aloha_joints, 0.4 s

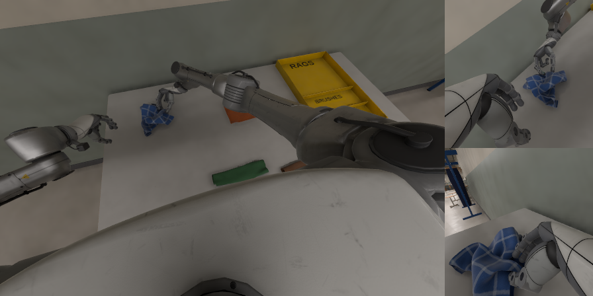R joints 64 6 -53 31 109 -49 -17, 721 114 837, -42 52 -74, 78 63 0, 26, tips 15 29 134, 26 71 135, 7 72 136, -11 44 71. L joints 29 81 -61 125 18 -34 67, 561 319 936, 15 -9 -98, -93 33 -17, 44, tips 14 -21 134, 25 -81 135, 7 -81 136, -11 -43 71. Torso joints 784. Base. Camera 115 -17 1461, 41 -14 -90, -31 -95 0
[0.500, 1.413, -1.064, 2.186, 0.315, -0.593, 1.175, 0.42, 0.014, -0.021, 0.134, 0.025, -0.081, 0.135, 0.007, -0.081, 0.136, -0.011, -0.043, 0.071, 1.122, 0.109, -0.930, 0.549, 1.906, -0.847, -0.300, 0.25, 0.015, 0.029, 0.134, 0.026, 0.071, 0.135, 0.007, 0.072, 0.136, -0.011, 0.044, 0.071, 0.784, 0.000, 0.000, 0.000]

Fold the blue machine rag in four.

[0.501, 1.413, -1.064, 2.186, 0.315, -0.593, 1.175, 0.42, 0.013, -0.021, 0.134, 0.026, -0.081, 0.136, 0.007, -0.080, 0.136, -0.011, -0.043, 0.072, 1.133, 0.080, -0.903, 0.482, 1.905, -0.862, -0.344, 0.25, 0.015, 0.029, 0.133, 0.026, 0.071, 0.135, 0.007, 0.072, 0.136, -0.011, 0.044, 0.072, 0.784, 0.000, 0.000, 0.000]
